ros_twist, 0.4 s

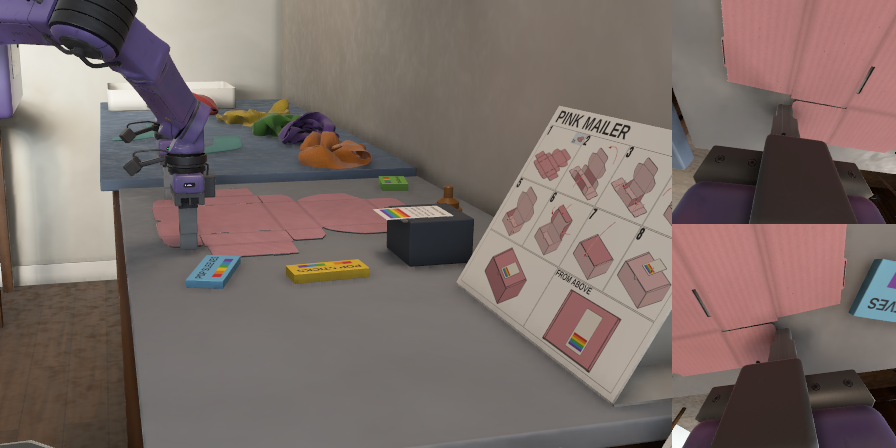R 397 -217 12, 0 -1 -100, -3 -100 1, 0. L 411 180 12, 0 1 -100, -3 -100 -1, 0. Base. Camera 228 -1653 401, 28 93 -24, 96 -29 1

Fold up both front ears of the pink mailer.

right_twist: {linear: {x: 0.001, y: 0.034, z: 0.091}, angular: {x: 0.00, y: 0.00, z: 0.00}}
right_gripper: {position: 0.000}
left_twist: {linear: {x: -0.002, y: -0.033, z: 0.091}, angular: {x: 0.00, y: 0.00, z: 0.00}}
left_gripper: {position: 0.000}
cmd_vel: {linear: {x: 0.000, y: 0.000}, angular: {z: 0.000}}
